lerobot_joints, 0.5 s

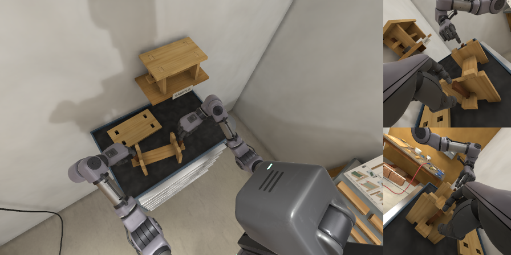R joints 30 17 102 74 -102 -48, 531 -188 152, 6 31 -95, 17 93 31, 16, tips 15 25 124, 22 68 125, 5 44 74, -11 40 66, -27 38 59. L joints 50 -3 68 54 -103 -65, 627 75 152, 1 -30 -95, -3 95 -30, 17, tips 15 -24 124, 22 -68 126, 5 -44 74, -11 -40 66, -27 -38 59. Torso joints 568. Base. Camera 298 130 1001, 25 -40 -88, -71 -70 11
{"right_j1.pos": 29.6, "right_j2.pos": 17.1, "right_j3.pos": 102.3, "right_j4.pos": 74.0, "right_j5.pos": -102.4, "right_j6.pos": -47.9, "right_grip.pos": 17, "right_thumb_x.pos": 15.0, "right_thumb_y.pos": 24.6, "right_thumb_z.pos": 124.1, "right_index_x.pos": 22.3, "right_index_y.pos": 67.6, "right_index_z.pos": 125.1, "right_middle_x.pos": 5.0, "right_middle_y.pos": 43.5, "right_middle_z.pos": 74.1, "right_ring_x.pos": -11.3, "right_ring_y.pos": 40.0, "right_ring_z.pos": 65.8, "right_little_x.pos": -27.1, "right_little_y.pos": 37.8, "right_little_z.pos": 59.3, "left_j1.pos": 50.4, "left_j2.pos": -2.8, "left_j3.pos": 67.6, "left_j4.pos": 54.5, "left_j5.pos": -103.5, "left_j6.pos": -65.0, "left_grip.pos": 17, "left_thumb_x.pos": 15.2, "left_thumb_y.pos": -24.4, "left_thumb_z.pos": 124.3, "left_index_x.pos": 22.3, "left_index_y.pos": -68.1, "left_index_z.pos": 126.1, "left_middle_x.pos": 5.0, "left_middle_y.pos": -43.8, "left_middle_z.pos": 74.1, "left_ring_x.pos": -11.3, "left_ring_y.pos": -40.5, "left_ring_z.pos": 65.9, "left_little_x.pos": -27.1, "left_little_y.pos": -37.8, "left_little_z.pos": 59.0, "t1.pos": 568.4, "forward.pos": 0.0, "left.pos": 0.0, "turn_left.pos": 0.0}

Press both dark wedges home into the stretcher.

{"right_j1.pos": 28.9, "right_j2.pos": 17.2, "right_j3.pos": 101.7, "right_j4.pos": 73.5, "right_j5.pos": -101.8, "right_j6.pos": -48.5, "right_grip.pos": 17, "right_thumb_x.pos": 14.8, "right_thumb_y.pos": 25.0, "right_thumb_z.pos": 123.9, "right_index_x.pos": 22.3, "right_index_y.pos": 67.6, "right_index_z.pos": 125.0, "right_middle_x.pos": 5.0, "right_middle_y.pos": 43.3, "right_middle_z.pos": 73.7, "right_ring_x.pos": -11.4, "right_ring_y.pos": 40.0, "right_ring_z.pos": 65.9, "right_little_x.pos": -27.1, "right_little_y.pos": 37.8, "right_little_z.pos": 59.4, "left_j1.pos": 49.8, "left_j2.pos": -2.5, "left_j3.pos": 67.1, "left_j4.pos": 54.5, "left_j5.pos": -102.9, "left_j6.pos": -66.1, "left_grip.pos": 17, "left_thumb_x.pos": 15.3, "left_thumb_y.pos": -24.4, "left_thumb_z.pos": 124.3, "left_index_x.pos": 22.1, "left_index_y.pos": -67.6, "left_index_z.pos": 125.6, "left_middle_x.pos": 5.0, "left_middle_y.pos": -43.8, "left_middle_z.pos": 74.2, "left_ring_x.pos": -11.4, "left_ring_y.pos": -40.5, "left_ring_z.pos": 66.0, "left_little_x.pos": -27.5, "left_little_y.pos": -38.2, "left_little_z.pos": 58.3, "t1.pos": 568.4, "forward.pos": 0.0, "left.pos": -0.1, "turn_left.pos": 0.0}
